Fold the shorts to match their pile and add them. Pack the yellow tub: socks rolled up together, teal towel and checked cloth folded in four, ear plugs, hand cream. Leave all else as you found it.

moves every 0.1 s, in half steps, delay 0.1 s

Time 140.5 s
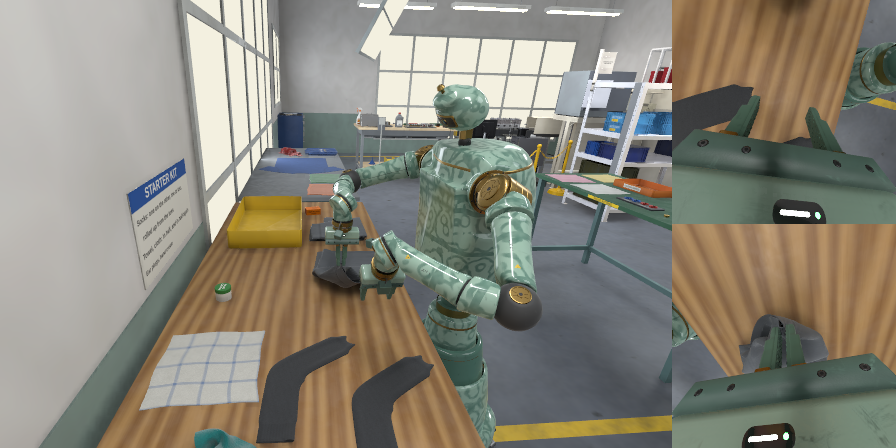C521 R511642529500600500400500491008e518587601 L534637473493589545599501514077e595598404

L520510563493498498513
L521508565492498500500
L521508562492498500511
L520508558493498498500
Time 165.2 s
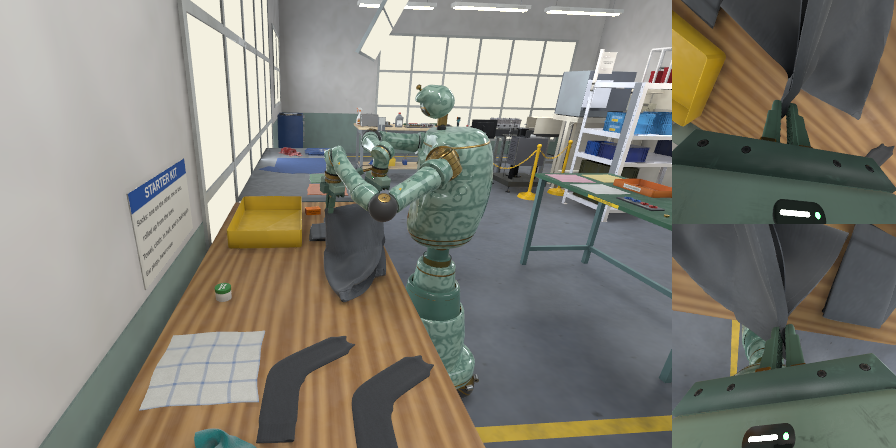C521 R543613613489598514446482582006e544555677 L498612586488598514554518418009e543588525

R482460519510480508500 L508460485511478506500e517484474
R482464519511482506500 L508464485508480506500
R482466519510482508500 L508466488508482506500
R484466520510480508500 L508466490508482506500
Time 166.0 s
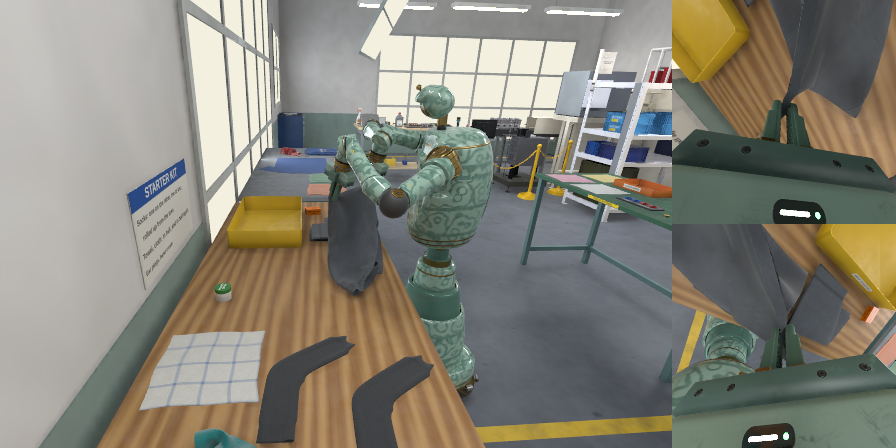C521 R535598621474594521428467561007e545545682 L501598580474594522572534439009e549581515

R500498500501500501495
R500498500
hold
hold
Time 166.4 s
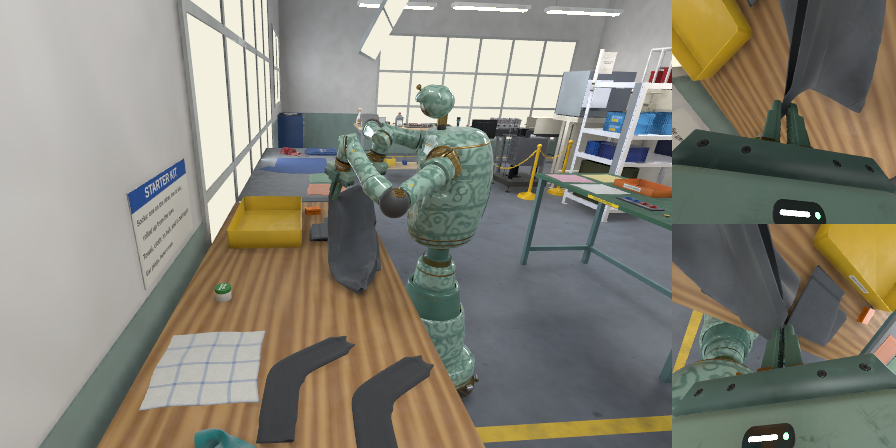C521 R535598621474594522428466560004e545544682 L501598580474594522572534440009e550580515

hold
hold
L501498501
hold
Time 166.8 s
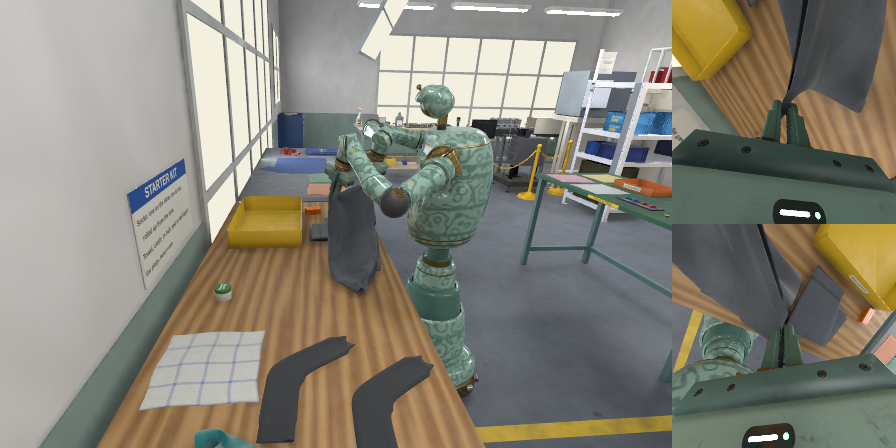C521 R535598621474594522428466560004e545544682 L501598580474594522572534440009e550580515

hold
hold
R503496500 L500496500
R503490500e508468500 L503488500e502480496
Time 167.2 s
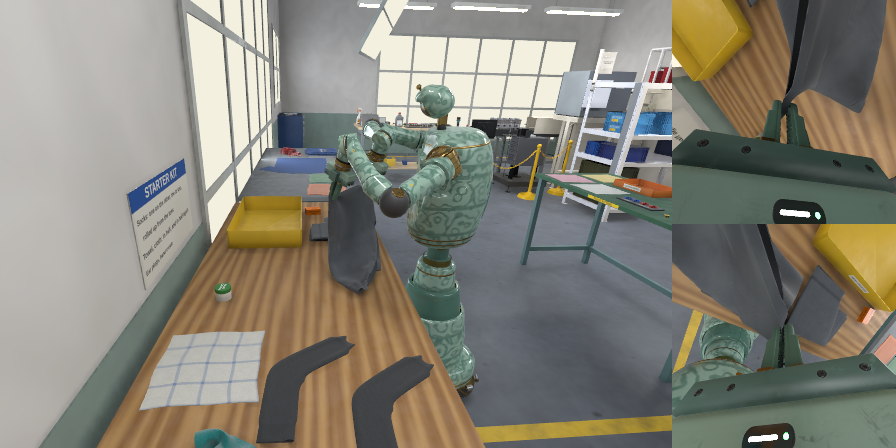C521 R535598621474594522428466560004e545544682 L501598580474594522572534440009e549580515

R503480500e516440499 L503478500e506462492
R503468500e520428498 L503468500e507452493
R503458500e521424497 L503460500e507448496
R501450501e523422498 L501452499e507442496
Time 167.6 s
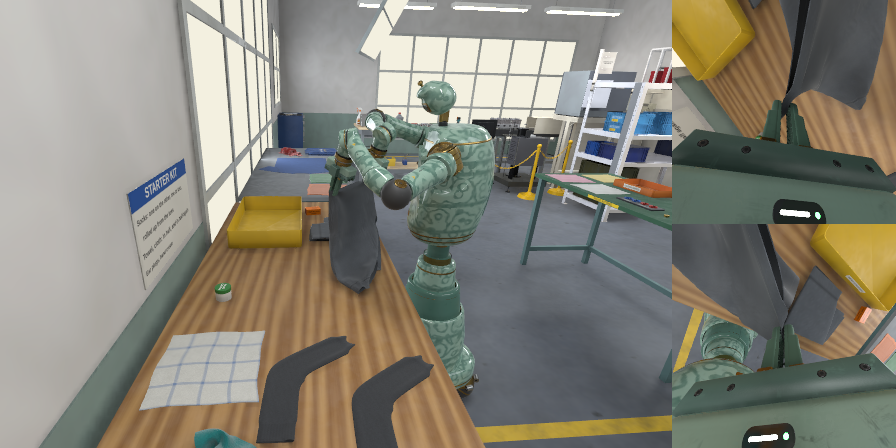C521 R535593621473594522428466560004e548534681 L501592580474594522572534440009e550574514

R501446501e523424498 L501446499e506440497
R503454500e517436498 L501452501e504448499
R501456499e516442496 L501456501e504452502
R500456500e514444498 L500456500e506452500
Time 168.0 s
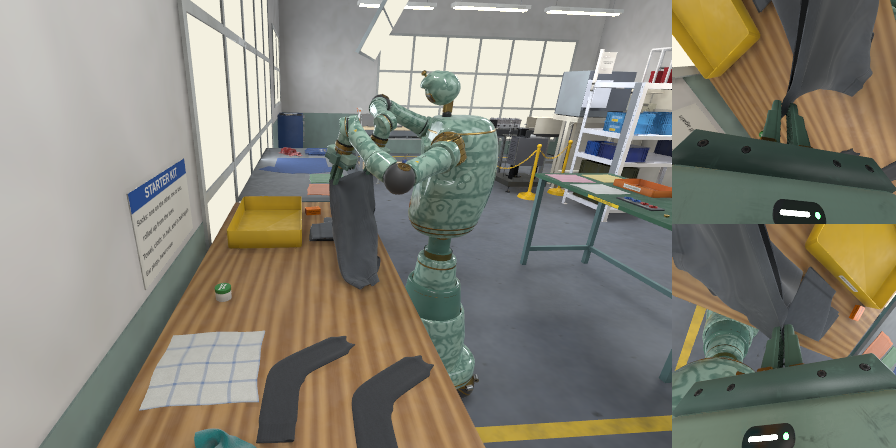C521 R535582621474594522428466560004e553518681 L501582580474594522572534440009e551561513

R500456500e513446499 L500456500e506452500
R501456501e511446498 L501456501e506452500
R501456501e511446498 L503456500e504452499
R503458500e511450498 L503458500e504454499
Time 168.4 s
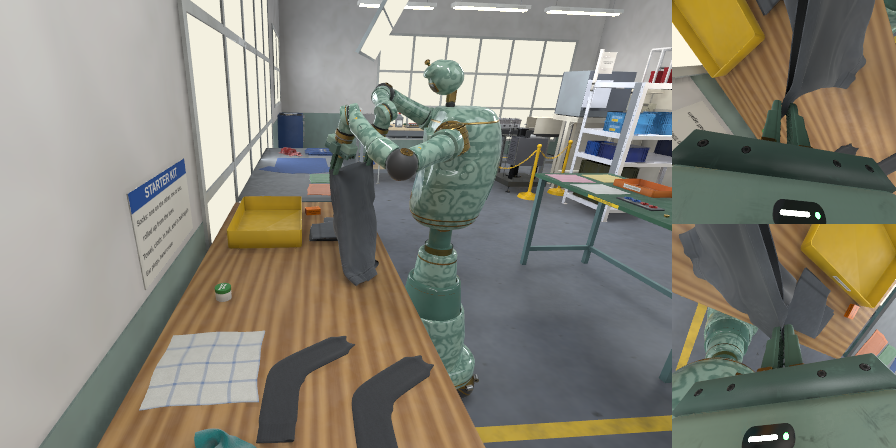C521 R535573621474594522428466560004e555506680 L501572580474594522572534440009e552551513

R503460500e509454498 L500460500e503458500
R500460500e509452498 L500458500e503456500
R500458500e509450498 L500456500e503454500
R501456501e509450498 L500458500e503454500
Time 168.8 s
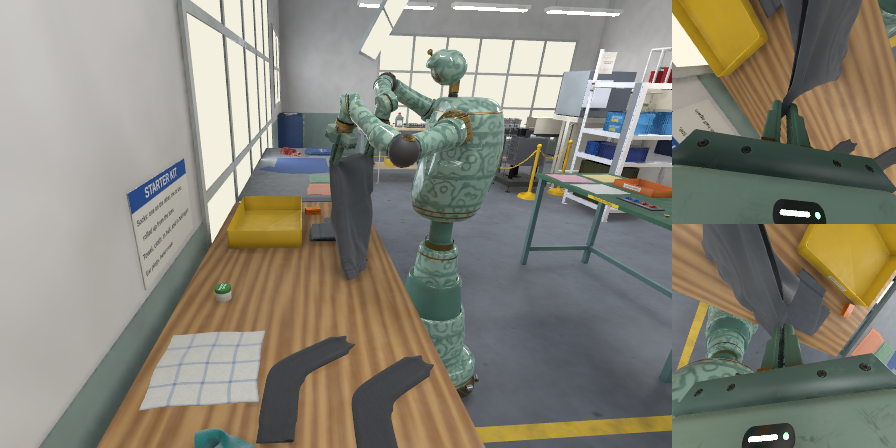C521 R535564621474594522428466560004e558495679 L501563580474594522572534440009e553541513

R501456501e507452499 L501458501e503456500
R500456500e509452498 L503456500e503454500
R500460500e509454498 L501460499e503456500
R501464499e506456497 L500464500e503460500
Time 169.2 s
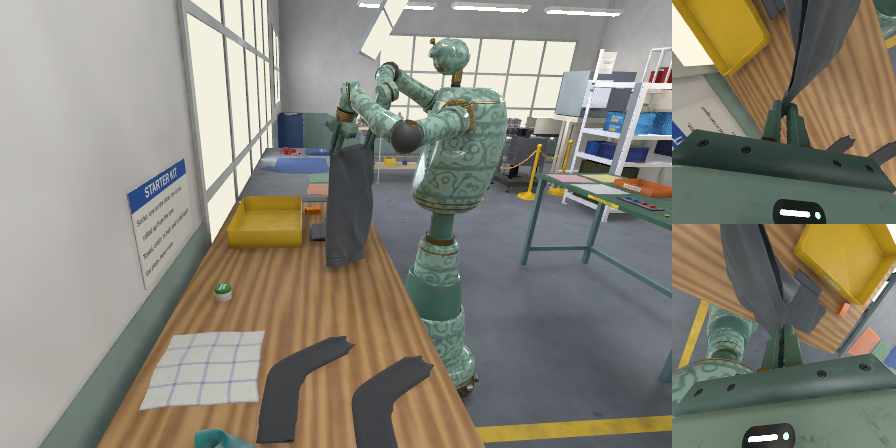C521 R535555621474594522428466560004e559485679 L501554580474594522572534440009e554531513

R503460500e506452497 L500460500e503456500
R501456501e507450499 L501456501e503452500
R501460501e506452497 L503460500e501456499
R501470501e504458496 L503470500e504462499
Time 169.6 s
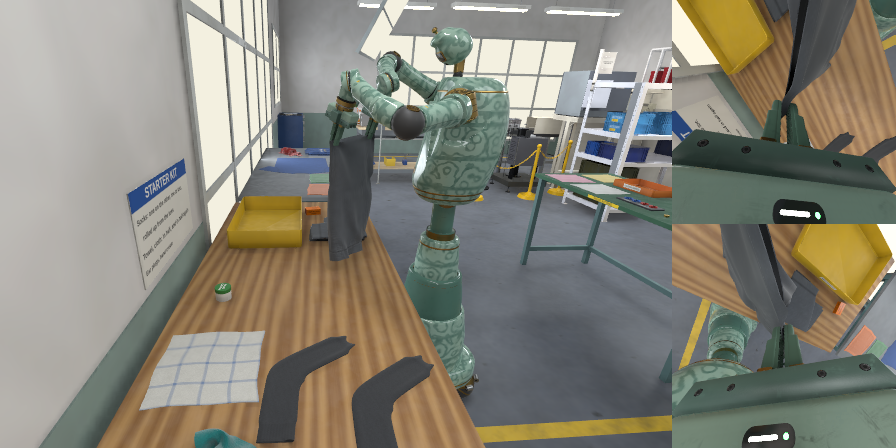C521 R535546621474594522428466560004e561474678 L501546580474594522572534440009e554521513

R500480500e504470496 L500480500e503472497
Re503484497 Le501486499
hold
hold
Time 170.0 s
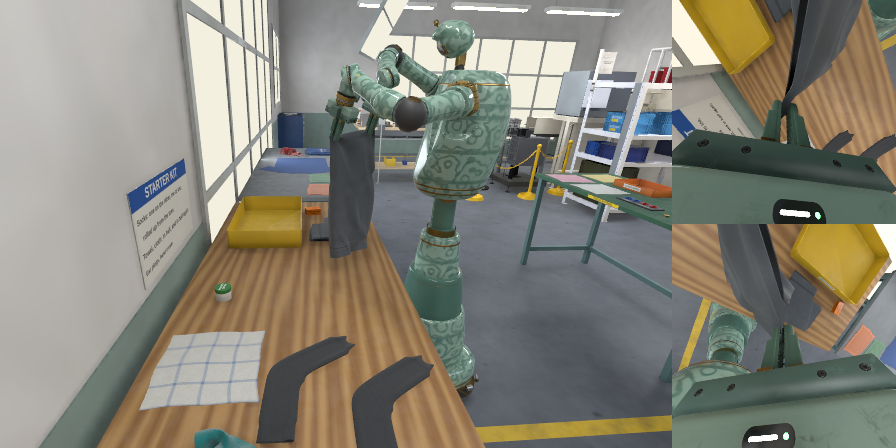C521 R535543621474594522428466560004e561468677 L501543580474594522572534440009e555515513

hold
hold
hold
hold
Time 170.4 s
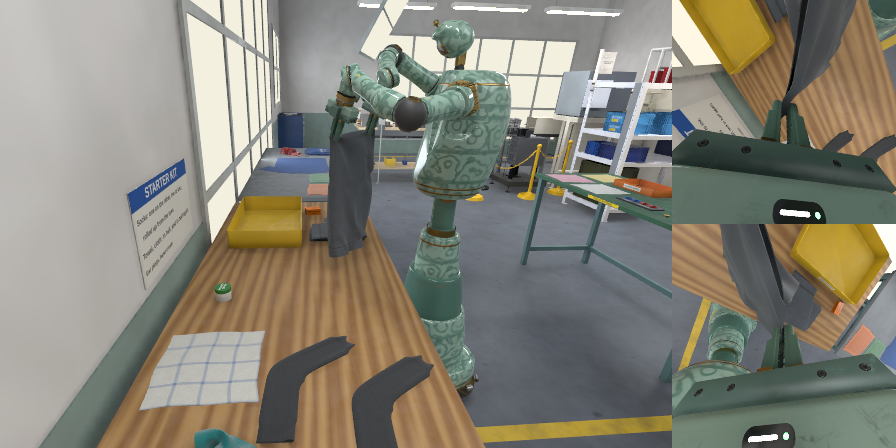C521 R535543621474594522428466560004e561468677 L501543580474594522572534440009e555515513

hold
hold
hold
hold
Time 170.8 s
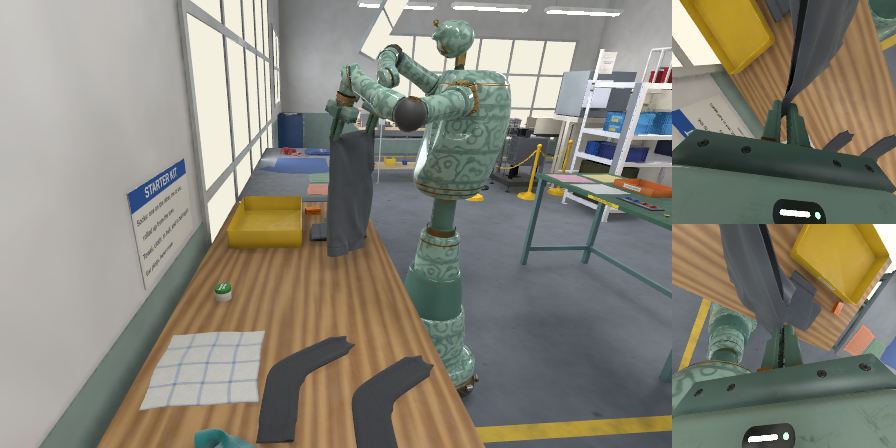C521 R535543621474594522428466560004e561468677 L501543580474594522572534440009e555515513

hold
hold
hold
hold
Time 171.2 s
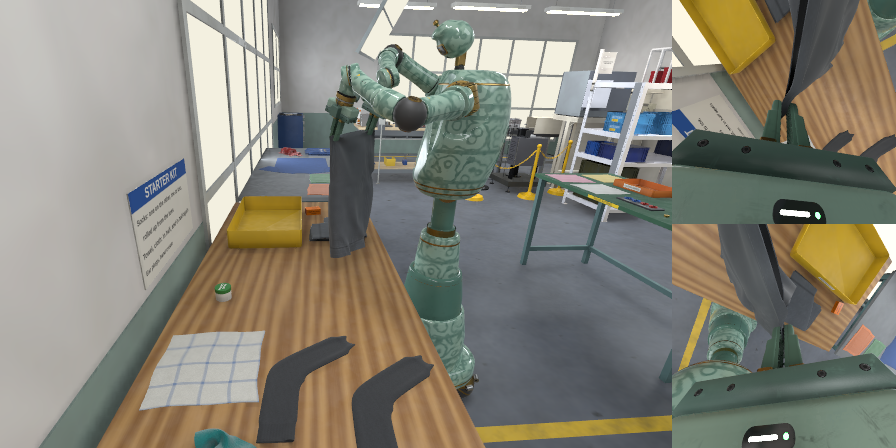C521 R535543621474594522428466560004e561468677 L501543580474594522572534440009e555515513

B501501501
B503508507
B507520517
B512531527
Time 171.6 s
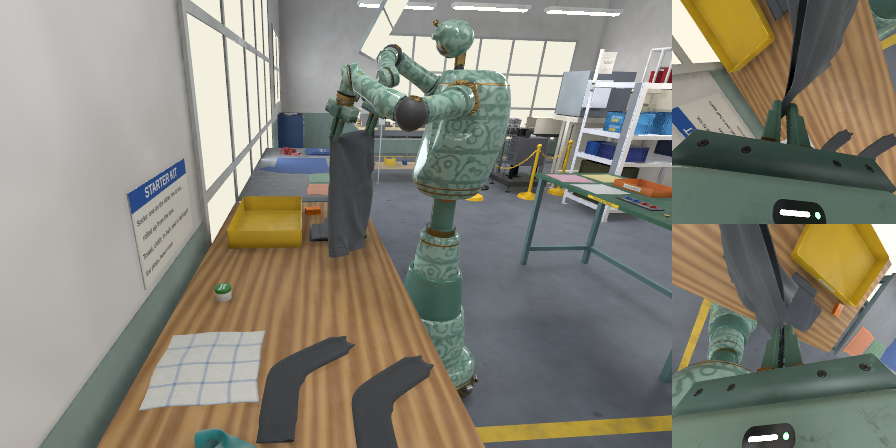C521 R534543619473594521427466559004e560468675 L501542578473594521573534441009e555515511

B516540535
B518548540
R500498497 B519552543
B519552544
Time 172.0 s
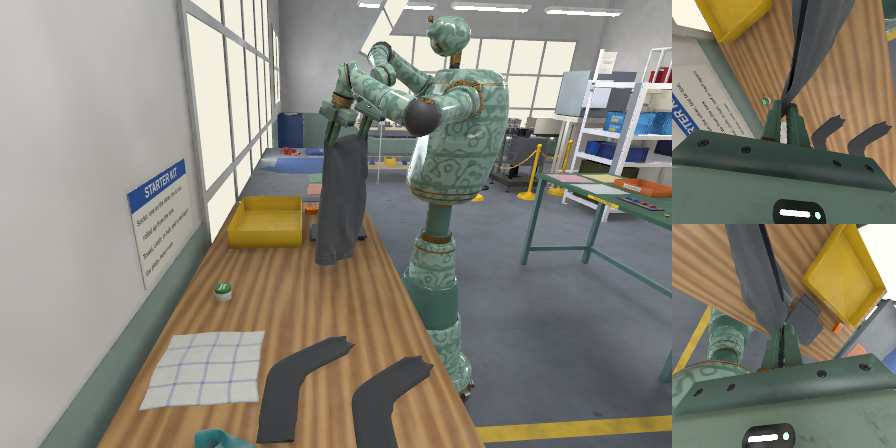C521 R525543590471594518421466551004e547468653 L497543546471594519579534449009e558515489

B517549542
B515543537
B513534529
B509522519
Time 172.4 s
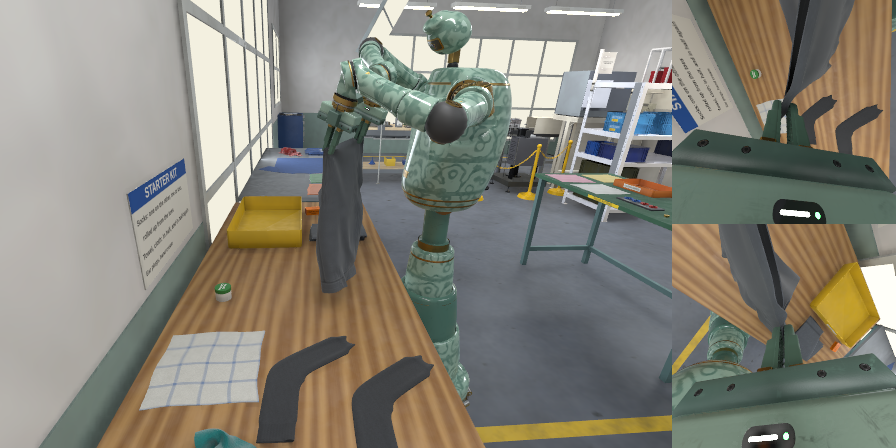C521 R521543560469594515415466541004e534468624 L498543512469594515585534459009e566515463

B504510509
L504494513
hold
hold
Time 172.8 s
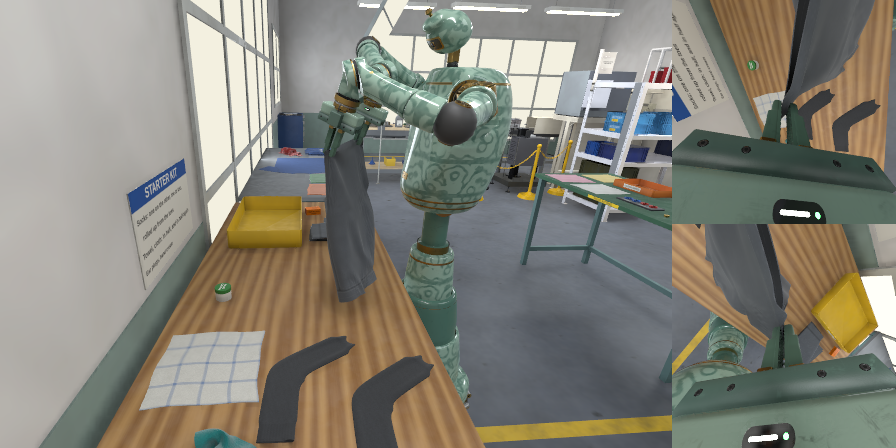C521 R520543555469594514415466539004e531468615 L499543506469594514586534461009e569515455

hold
hold
hold
hold
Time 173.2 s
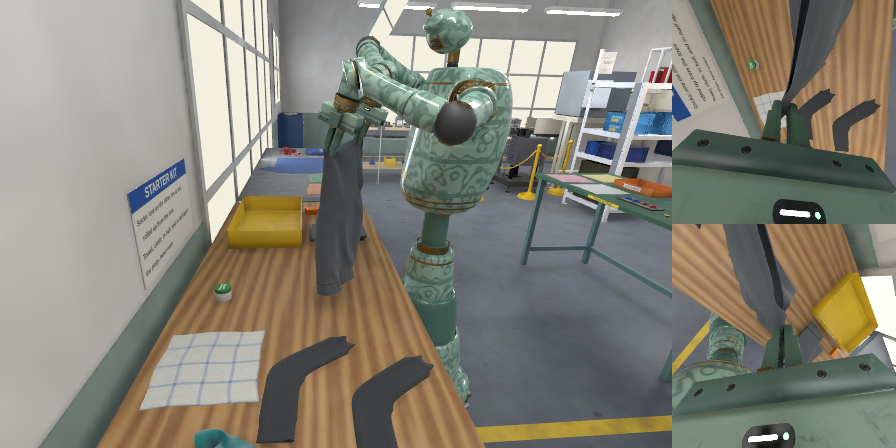C521 R520543554469594514414466539004e531468615 L498543505469594515586534461009e568515455

hold
hold
hold
R487500509503496503500 L493500507500496503500
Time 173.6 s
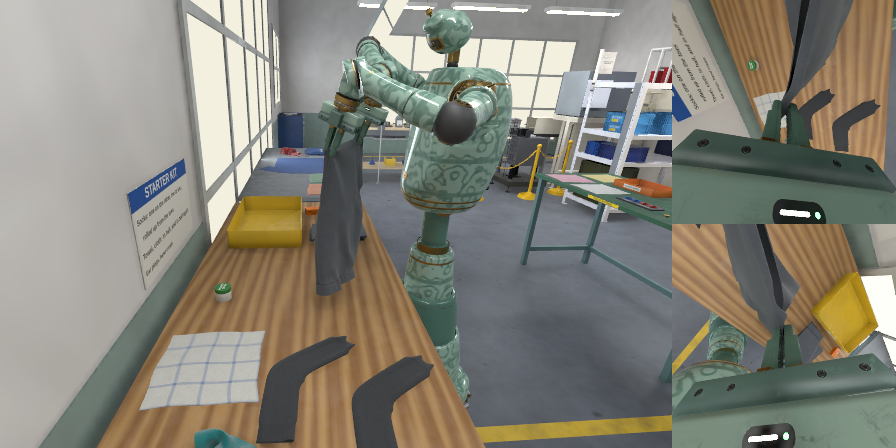C521 R520543554469594514415466539004e531468615 L499543506469594514585534461009e568515455

R471498521503494506500 L485498516503494506500
R463498528501492507500 L482498522501492507500
R462498527501492507500 L479498522501492507500
R464500522502492509500 L478498520502492509500
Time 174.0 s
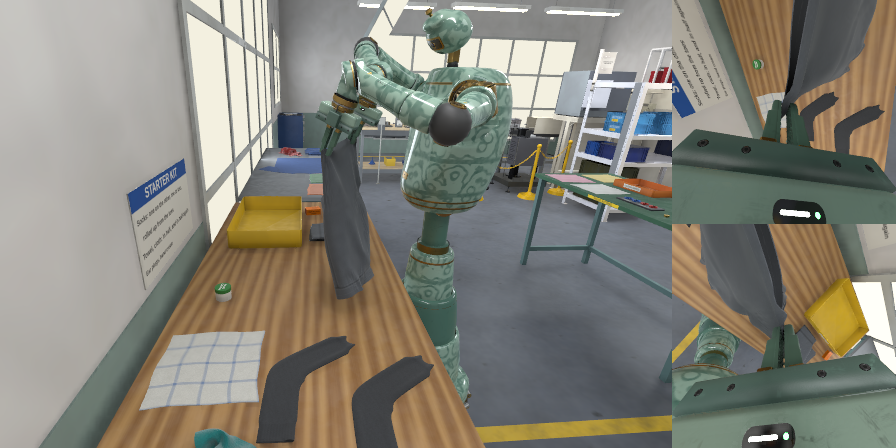C521 R514543559464592513414462535004e529468619 L495543509465593513586538465009e566516457

R464500522502490509500 L479500516502490509500
R464498522502490509500 L479500516502490509500
R461498525502492509500 L478498520502492509500
R458498525502492509500 L476498522502492509500
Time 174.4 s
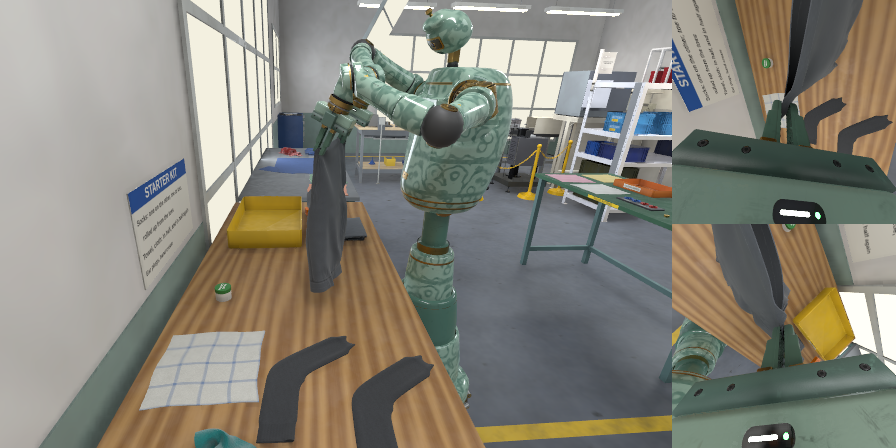C521 R506543563458590512414457528004e527469625 L490543513459590513586543472009e563518459

R456500524504490507500 L475500520502490509500
R456500524502490509500 L474500519502490509500
R456500524502490509500 L472500517502490509500
R455500522502488509500 L472500520502490509500
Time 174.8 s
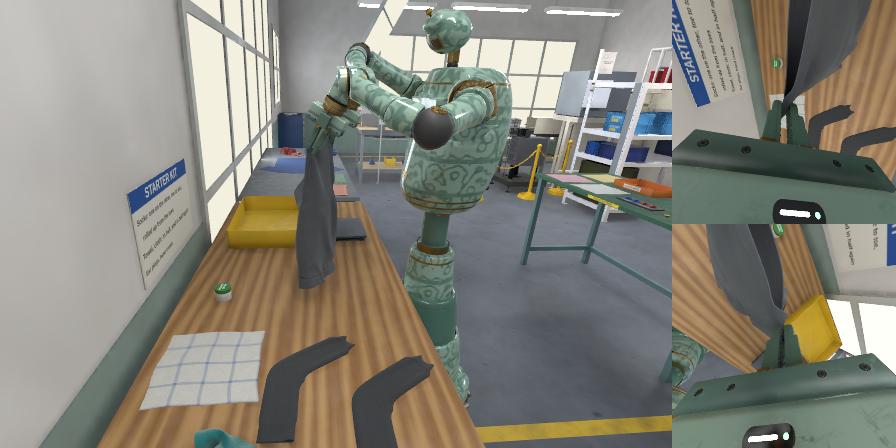C521 R496543569452587511415451521004e524472631 L484543517453587511585549479009e559519462

R454500523504488510500 L471500521501490510500
R451498523502490511500 L469500520501490510500
R449500522501490510500 L468500518502490509500
R451500520502490509500 L470500517502490509500
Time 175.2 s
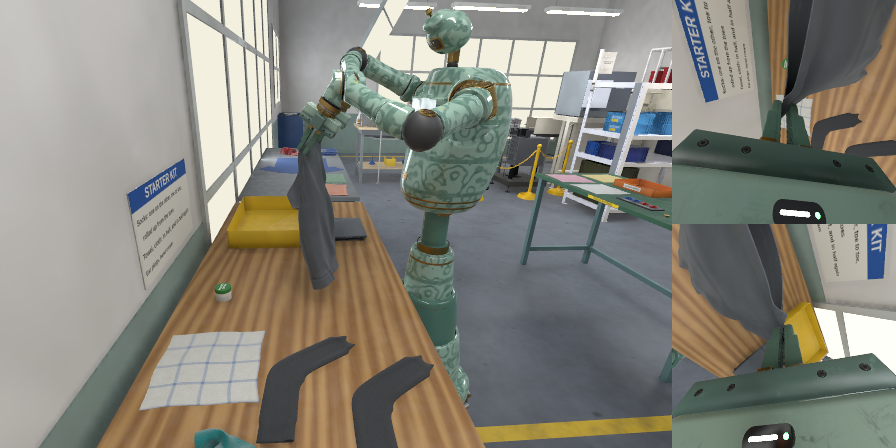C521 R485544573446584508417445513004e521475637 L477544521446584508583554486009e554521466

R451500520502490509500 L468502518501490510500
R450500519500492508500 L467502517501492510500
R451502518500492508500 L467502517501492507500
R451502518501492507500 L467502517500492506500
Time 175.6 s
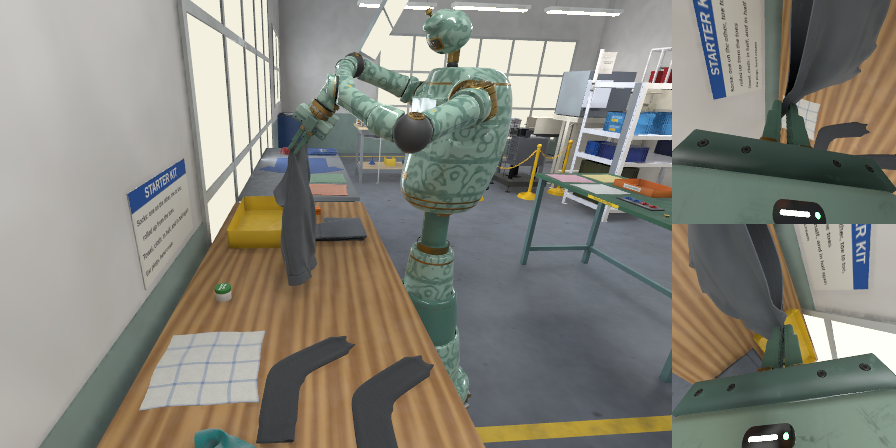C521 R474544578441581505420441507004e519479643 L470545525441581505580559493009e549523471

R453502516501492507500 L465502515500492508500
R453502516500492508500 L467502514500494508500
R454502515498494507500 L467502514500494506500
R454502515500494506500 L467502514500494506500
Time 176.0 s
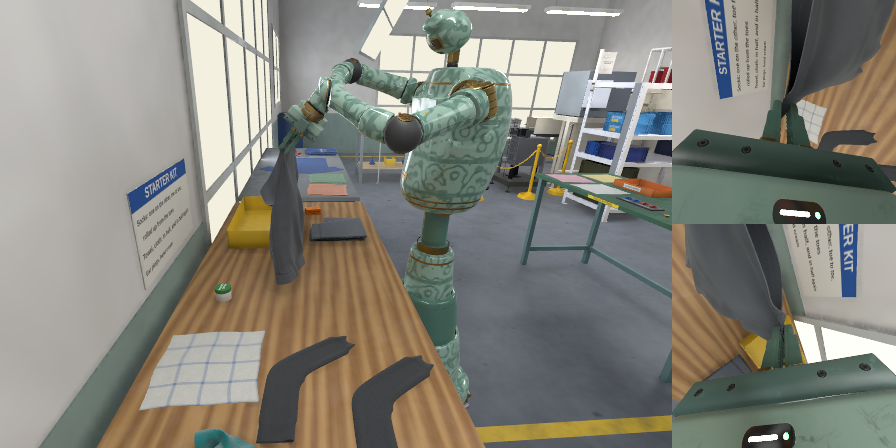C521 R463546581437578502422437503004e517484647 L462546528437578502578563497009e545524476

R456502514500492506500 L467502514501494507500
R456502511500492508500 L468504513501494507500
R456502511500494508500 L470504511500494506500
R458504511500494506500 L470502511500494506500
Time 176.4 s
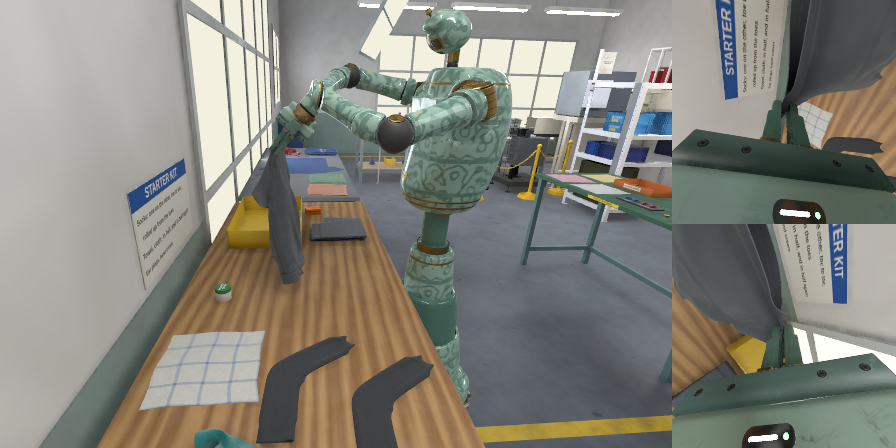C521 R453547584434575499425434499004e516489650 L454547531434575499575566501009e541526482

R460504510500494506500 L468502510498494507500
R460504510500494506500 L468504510498494507500
R461502508500494506500 L470502509501494507500
R461502508500494506500 L470502509501494507500
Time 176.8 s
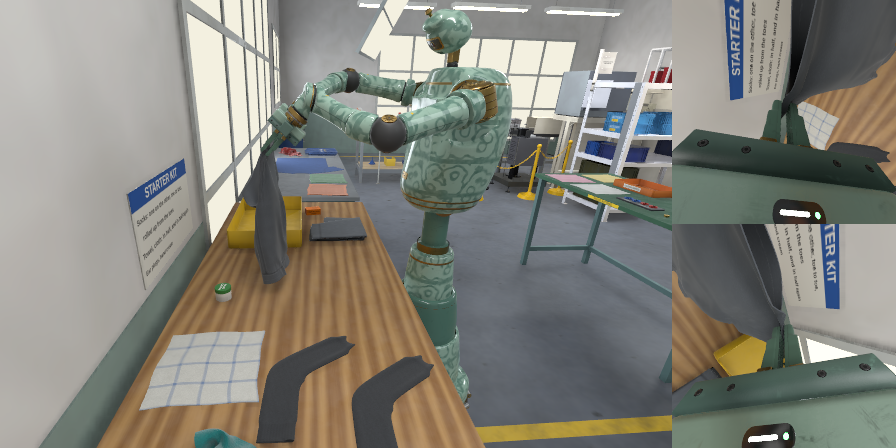C521 R443548586432573496427432495004e515493650 L447548533432573496573569504009e537526488

R466502507500494506500 L471502507500494506500
R480502505500496506500 L484500506
L497498503
hold
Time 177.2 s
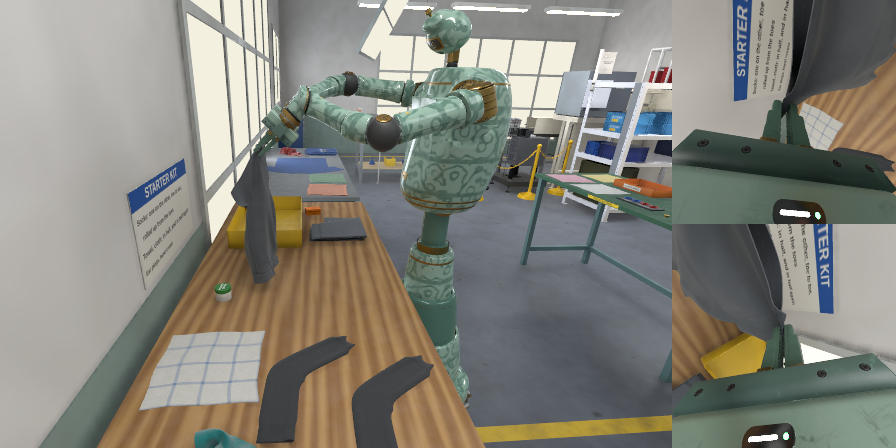C521 R437549587430571494429430493004e515497650 L442549534430571493571570506009e535526493

hold
hold
R500498500
hold
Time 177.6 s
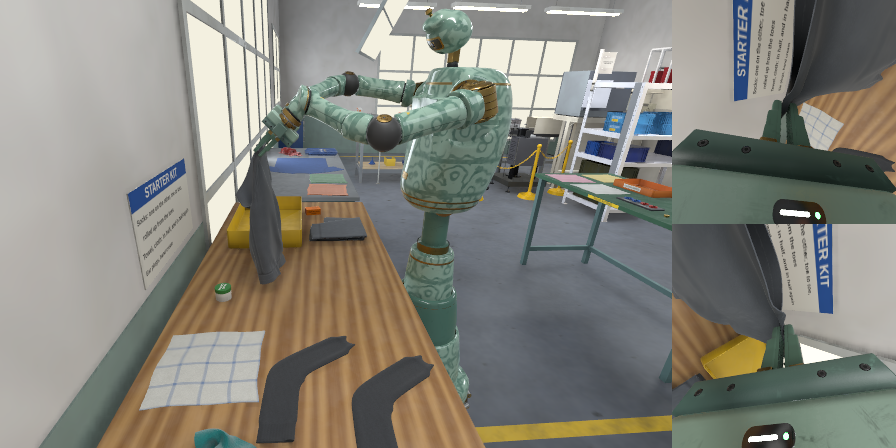C521 R437549587430571494430429493004e515497650 L442549534430571494571571506009e535526493

hold
hold
hold
hold
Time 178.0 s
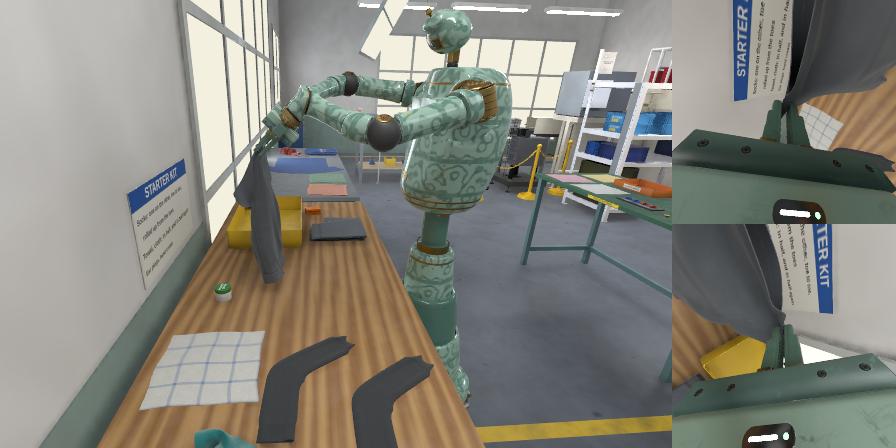C521 R437549587430571494430429493004e515497650 L442549534430571494571571506009e535526493

hold
hold
hold
hold
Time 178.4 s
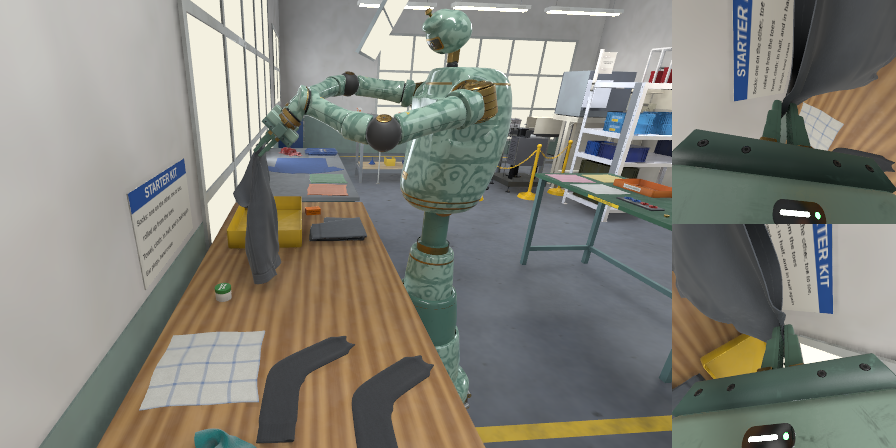C521 R437549587430571494430429493004e515497650 L442549534430571494571571506009e535526493

R483498499 L483498499
R466500498 L466500498
R462504497 L462502497
R466506498499500501500 L466504496
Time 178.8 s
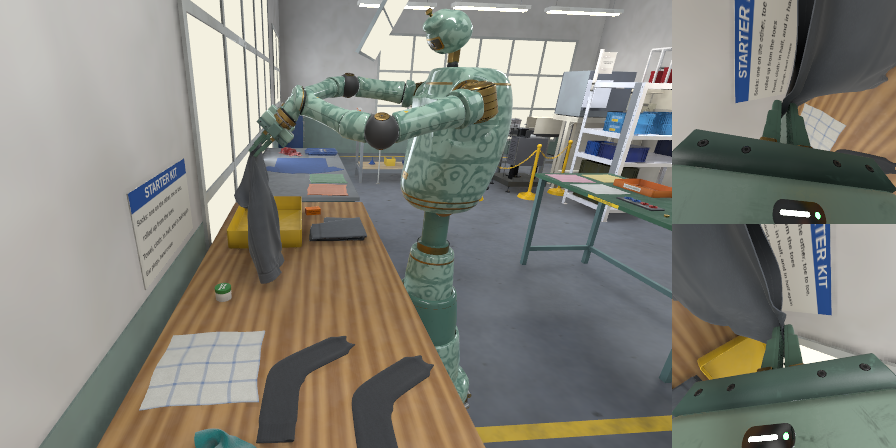C521 R432549587430571494429430493004e515498648 L437549534430571494571570506009e534525496

R475504496 L475506496
R482506498 L483506499
R489508499 L487508501
R493510501 L493510498
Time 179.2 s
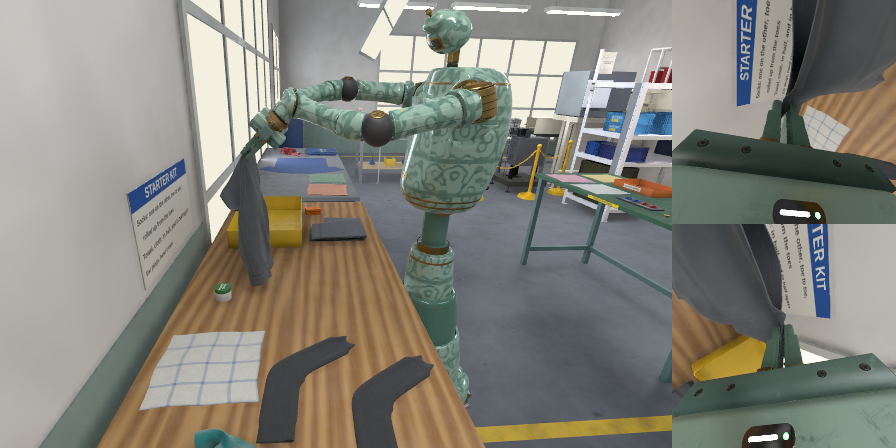C521 R427551586430571494429430494004e514501643 L432551533430571494571570506009e532524500

R501516499 L503514500
R510520499 L511520501
R518522502 L518526502
R524526502 L524528502
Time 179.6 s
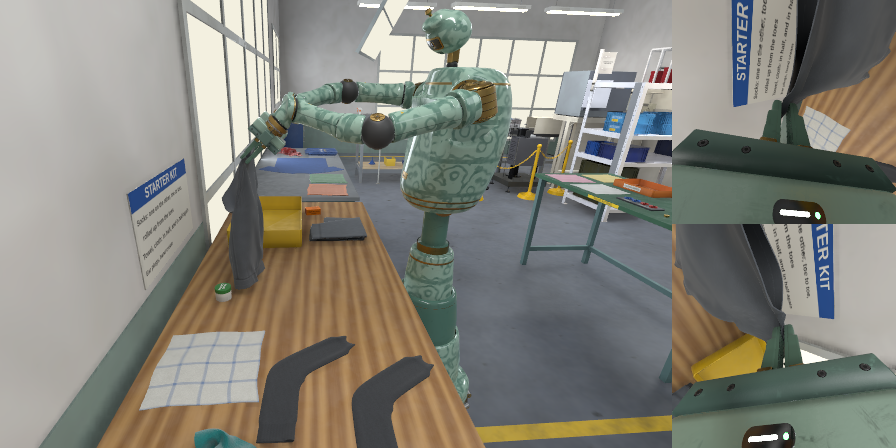C521 R427555586430571493430429494004e514504642 L432556533430571494571570506009e532526500

R525526504e498498513 L525526504
R525524504e501498516 L527524503
R527518503 L527520500
R528518501 L528518501
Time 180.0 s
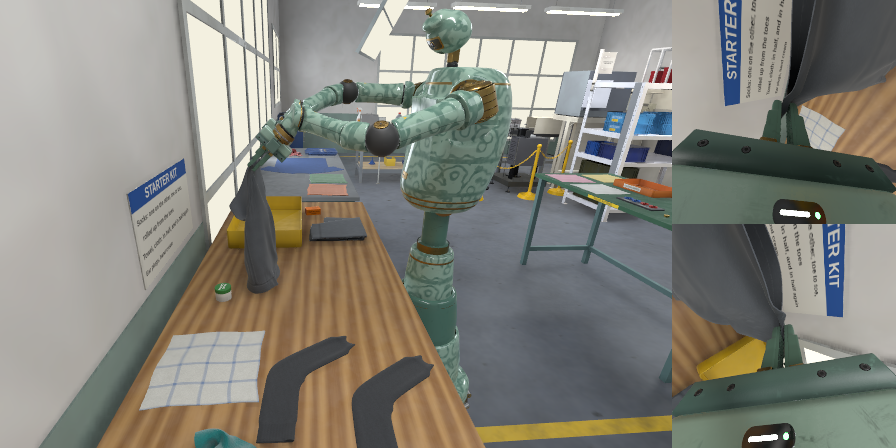C521 R432561587430571493430429494004e514504646 L437561534430571493570571506009e535531497

R531516501 L530516503
R534516502 L534516504
R534514504 L535516503
R534514504 L535516503
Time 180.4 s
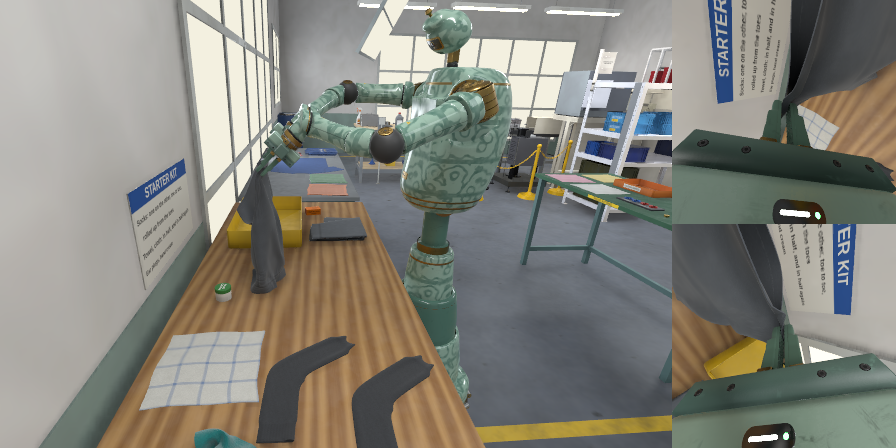C521 R439565587429571493430429494004e514505649 L444565534429571493570571506009e538534493

R535516503 L532514503
R534516502 L534516504
R532516503 L534516504
R532514503 L534516502
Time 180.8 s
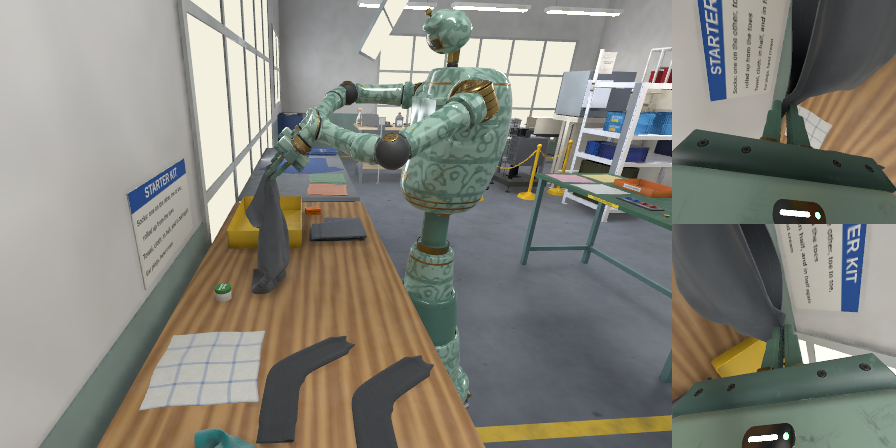C521 R446569588430571493430429494004e514506653 L451569535429571493570571506009e541538489

R530514503 L531516501
R530516503 L530518503
R530516503e501500507 L530518503
R530516503 L528514504
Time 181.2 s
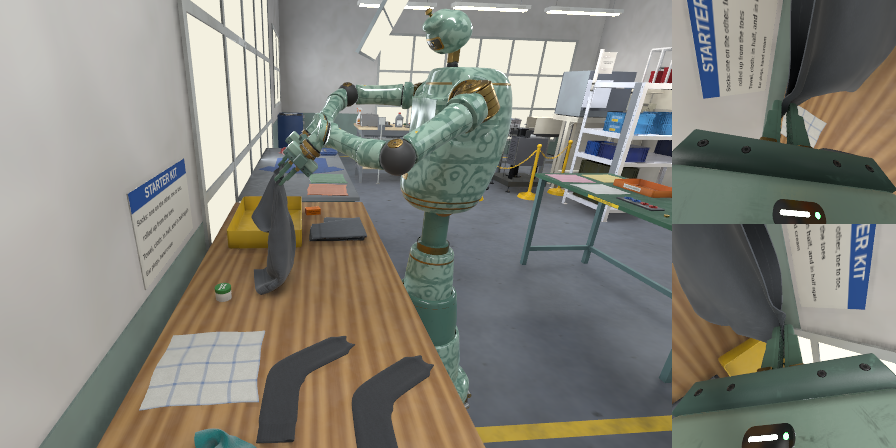C521 R453572588430571493430429493004e515507655 L457572536429571493570571506009e544541487

R528514501 L528514501
R527514503500502500500 L528514501501500499500
R527514503 L527516503
R527514503500500500500 L525516504
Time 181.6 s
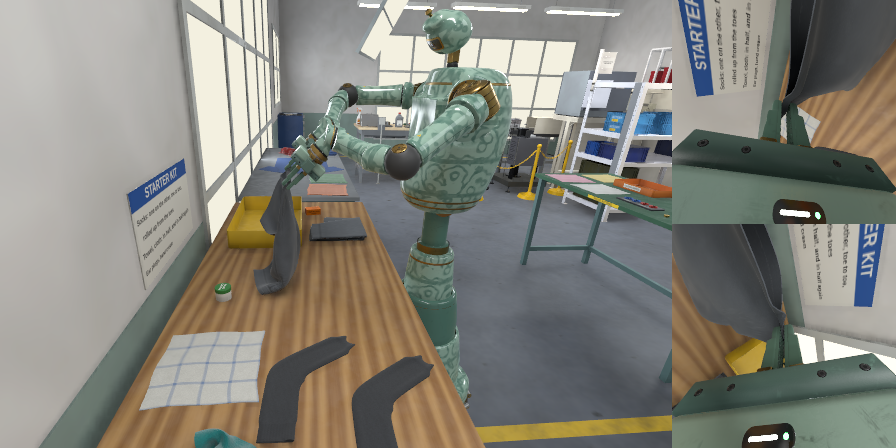C521 R458576589430571494430429494004e515508656 L463576536430571494571571507009e547543484

R524514502 L524514502
R524514502 L525514501
R525514501 L525514501
R524514502 L524514502e510502491
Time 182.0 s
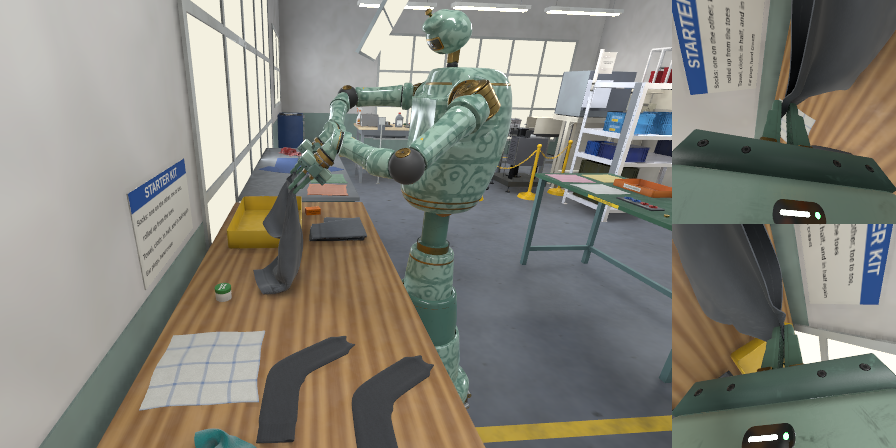C521 R464579589430571494429429494004e515510657 L469579537430571494571571507009e550546483

R524512502 L524512502
R521512502 L521510502
R514508501 L515508502
hold
